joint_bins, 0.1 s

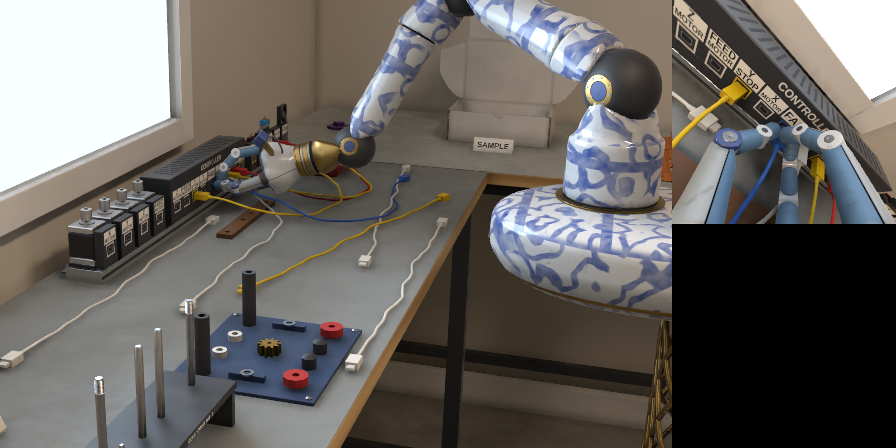R joints 37 63 26 102 -24 -46 61, 728 -102 55, 95 8 -31, 15 -96 23, 4, tips 0 -13 145, 4 0 140, -6 12 144. Torso joints 583. Base. Camera 70 1492 527, 26 -92 -31, -96 -27 2

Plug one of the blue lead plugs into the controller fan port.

128 130 129 127 127 128 130 0 128 128 128 128 128 128 128 128 128 128 128 128 128
